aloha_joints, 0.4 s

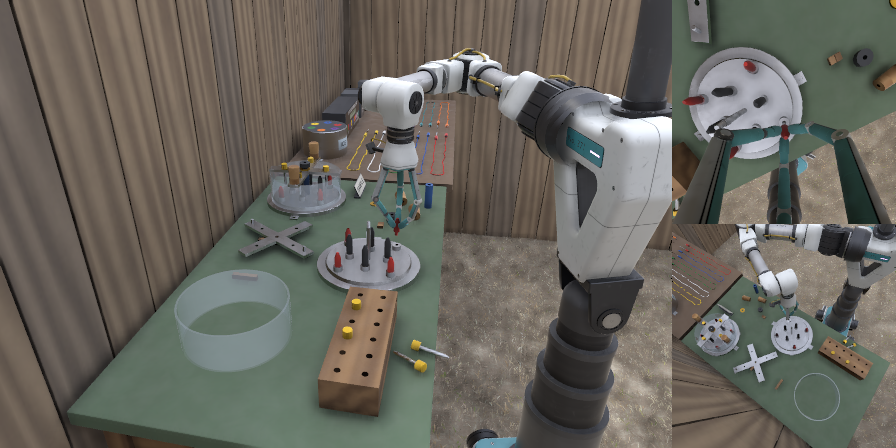R joints 120 85 -115 132 -88 90 30, 323 -308 92, 0 0 -100, -96 -28 0, 9, tips 0 -10 198, 11 6 199, -9 5 199. Torso joints 306. Base. Camera 489 738 625, -2 -89 -45, -100 3 -2
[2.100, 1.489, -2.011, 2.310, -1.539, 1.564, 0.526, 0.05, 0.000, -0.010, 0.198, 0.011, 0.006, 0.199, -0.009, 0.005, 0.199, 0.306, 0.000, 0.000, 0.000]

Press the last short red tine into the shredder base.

[2.075, 1.487, -2.024, 2.315, -1.566, 1.537, 0.534, 0.00, 0.000, 0.001, 0.194, -0.007, -0.003, 0.191, 0.009, -0.001, 0.192, 0.306, 0.000, 0.000, 0.000]
